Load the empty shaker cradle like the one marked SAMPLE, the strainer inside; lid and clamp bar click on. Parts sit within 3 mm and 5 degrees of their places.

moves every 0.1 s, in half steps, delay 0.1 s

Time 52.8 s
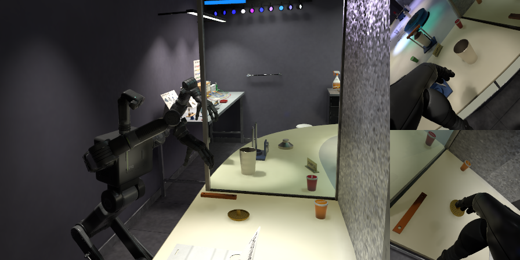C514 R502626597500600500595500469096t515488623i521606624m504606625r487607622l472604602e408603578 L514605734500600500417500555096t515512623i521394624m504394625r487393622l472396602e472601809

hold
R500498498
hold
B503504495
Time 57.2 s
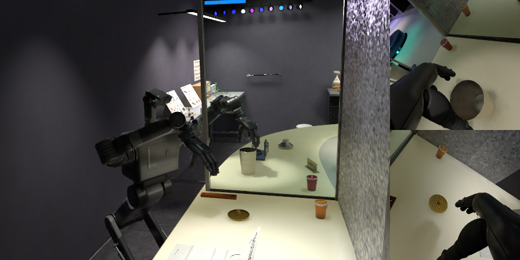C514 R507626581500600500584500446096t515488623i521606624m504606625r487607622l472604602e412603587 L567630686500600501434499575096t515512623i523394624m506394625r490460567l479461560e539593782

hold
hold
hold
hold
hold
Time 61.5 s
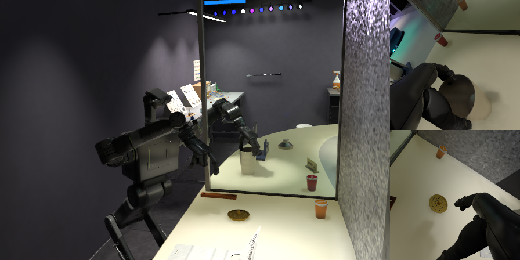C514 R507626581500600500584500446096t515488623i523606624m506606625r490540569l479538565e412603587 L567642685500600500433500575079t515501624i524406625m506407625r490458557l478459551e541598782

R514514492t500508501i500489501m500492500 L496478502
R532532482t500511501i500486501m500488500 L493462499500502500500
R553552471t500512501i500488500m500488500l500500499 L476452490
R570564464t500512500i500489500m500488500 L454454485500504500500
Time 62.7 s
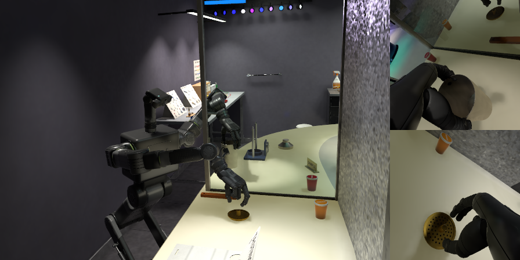C514 R539656565500600501584501445042t515518625i523575626m506575625r490540566l479539560e441618593 L541628676500600500442500581079t515501624i523406625m506407625r490458556l478458551e533580775

Rt500499500 L469488489498508501500
Rr500500501
Rt500499500
hold
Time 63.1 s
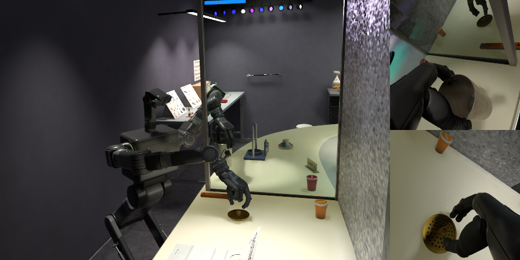C514 R539657565500600500584500445039t515519624i523574626m506574625r490540566l479539560e442619594 L535627673500600500446500584079t515501624i523406625m506407625r490458556l478458551e532577773

hold
L496496500
R496496500
R496494500
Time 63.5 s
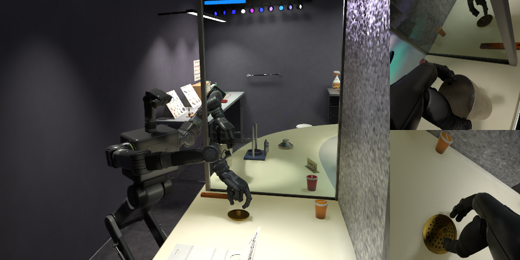C514 R540657565500600500584500445039t515519624i523574626m506574625r490540566l479539560e442619594 L535627673500600500446500584079t515501624i523406625m506407625r490458556l478458551e532578773

R496494500 L496496500
hold
R496496502
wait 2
R496512500
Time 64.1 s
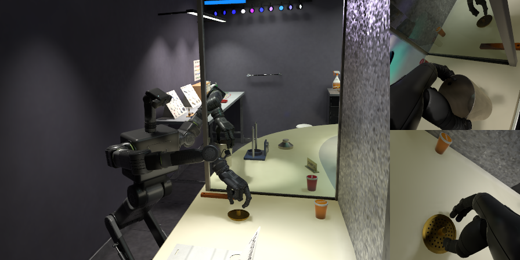C514 R539656565500600500584500445039t515519624i523574626m506574625r490540566l479539560e442619594 L535627673500600500446500584079t515501624i523406625m506407625r490458556l478458551e532577773

R496524502500502500500
R494532502
R496528502
R496526500
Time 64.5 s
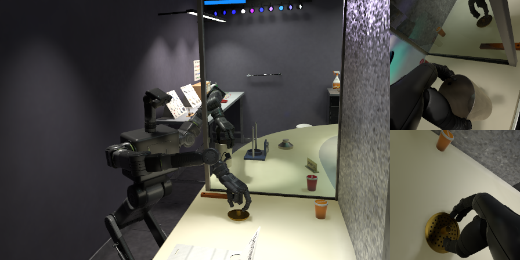C514 R539660565500600500583500444039t515519624i523574626m506574625r490540566l479539560e441620593 L535627673500600500446500584079t515501624i523406625m506407625r490458556l478458551e532577773

R498522501
R498514501
hold
hold
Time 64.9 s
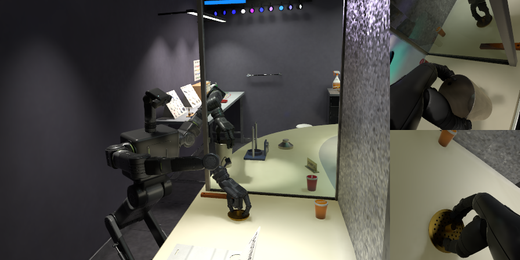C514 R539665565500600500583500444039t515519624i523574626m506574625r490540566l479539560e441623593 L535627673500600500446500584079t515501624i523406625m506407625r490458556l478458551e532577773

R496496500
hold
Rt500505500i500494500m500495500
hold
Rt500505500i500494500m500495500
Rt500504500i500494500m500495500
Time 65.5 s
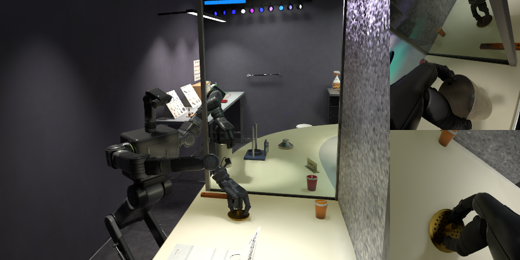C514 R539665565500600500583500444031t515523624i523569626m506570625r490540566l479539560e441623593 L535627673500600500446500584079t515501624i523406625m506407625r490458556l478458551e532577773

Rt500504500i500494500m500495500 Li498517500m502511499r500499500
Rt500504500i500494500m500495500
Rt500504500i500494500m500495500
Rt500504500i500494500m500495500
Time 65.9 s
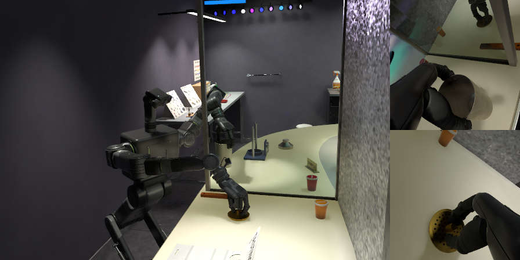C514 R539665565500600500583500444020t515528624i523562626m506564625r490540566l479539560e441623592 L535627673500600500446500584079t515501624i523407625m507407625r490457556l478458551e532577773

Rt500505500i500494500m500495500
Rt500505500i500493500m500495500
Rt499500500i500498499m500495500
Rm500494500
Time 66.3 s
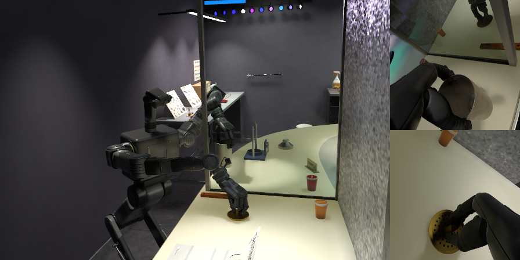C514 R539665565500600500583500444010t515531625i524556627m506558626r490540566l479539560e441623593 L535627673500600500446500584079t515501624i523407625m507407625r490457556l478458551e532577773

Rt500503500i499497499m500499500
Rt501509498i499494499m500499499r500500499l500500499
Rt501513497i499493499m500498498r500500497l500500497
hold
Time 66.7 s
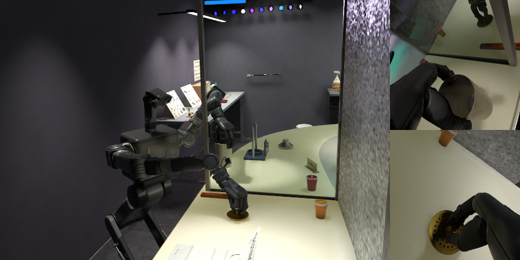C514 R539665565500600500583500444009t515531625i524555626m507556626r490540566l479539559e441623593 L535627673500600500446500584079t515501624i523407625m507407625r490457556l478458551e532577773

Ri499493498m499496498r500500497
Rt502511497m499495498r500500497l501500497
Rr500500497
Rr500500497
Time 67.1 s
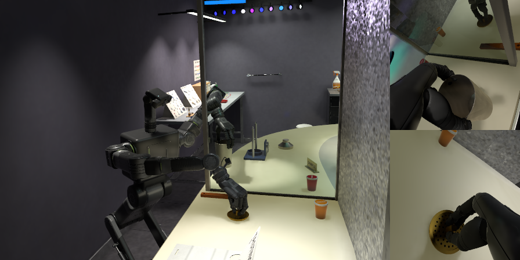C514 R539665565500600500583500444007t514532625i525554626m506556625r490540562l479539556e441623593 L535627673500600500446500584079t515501624i523407625m507407625r490457556l478458551e532577773

Rr500500497l500500498
R498496501l500500498
R496480502r499501498l500500498
R493462505500498500500
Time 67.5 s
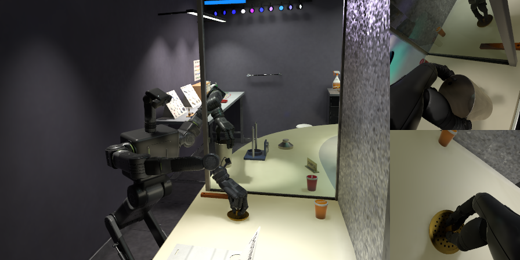C514 R539665565500600500583500444007t514532625i525554626m506556625r491540559l479539553e441623593 L535627673500600500446500584079t515501624i523407625m507407625r490457556l478458551e532577773

R475452524500494500500 Lt503473500m500511499
R456456545500490500500i497493497r500501499l500501499
R434460565500486500500t503512496i497492497
R422464577500482500500t503513496m500495497r500501499l500501499
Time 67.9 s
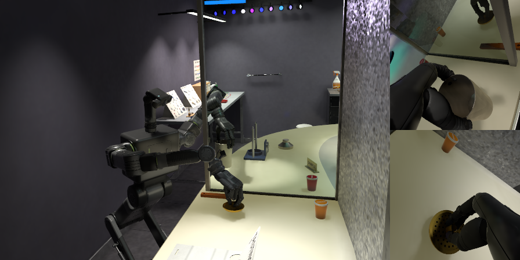C514 R534657571500600500586500448007t514533625i524554626m506556625r490541557l479540552e436619590 L535627673500600500446500584079t516501624i523407625m506407625r490457556l478458551e532577773

R417468585500482500500i498491497r500501499l500501499
R417470587503482501500
R418472589503482501500r500501499
R416474590501482502500e433482489
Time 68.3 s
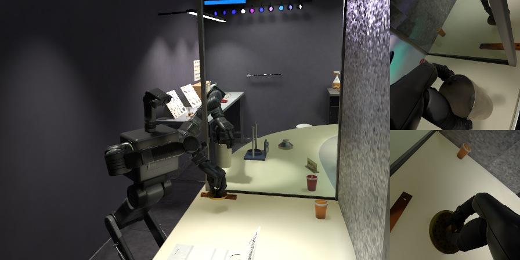C514 R518651588500600500591499459007t515533624i525554626m506556625r490542556l478541551e420615585 L535627673500600500446500584079t517501624i523407625m506407625r490457556l478458551e532577773

R417472591501484502500e439478493
R419470591501488502500e445478497 Lt500473500
R424468593503492501500e457478501
R428468596503494501500e469476504
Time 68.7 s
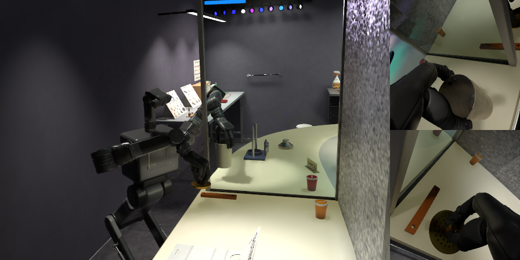C514 R502646605500600499595499468007t515533624i525554626m506556625r490542556l478541551e407611583 L535627673500600500446500584079t516501624i523407625m506407625r490457556l478458551e532577773

R433464598503494501500e478466509
R438464600500492500500
R450464603501492502500
R462464605501490502500
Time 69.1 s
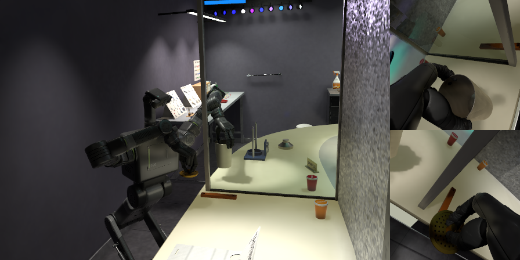C514 R489639625501600499596499473007t515533624i525554626m506556625r490542556l478541551e402605585 L535627673500600500446500584079t516501624i523407625m506407625r490457556l478458551e532578773

R479470589501490502500
R493478566
R500488535
hold
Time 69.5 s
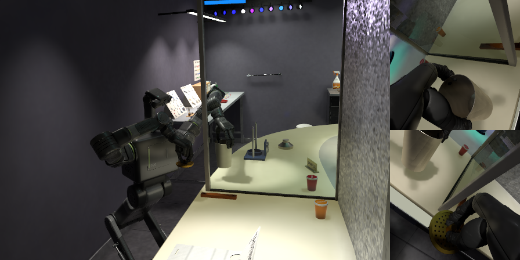C514 R486634641500600499597500478007t515533624i525554626m506556625r490542556l478541551e408598588 L535626674500600500446500584079t516501624i523407625m506407625r490457556l478458551e532578773

R498498501
R497498499502498499500
hold
hold
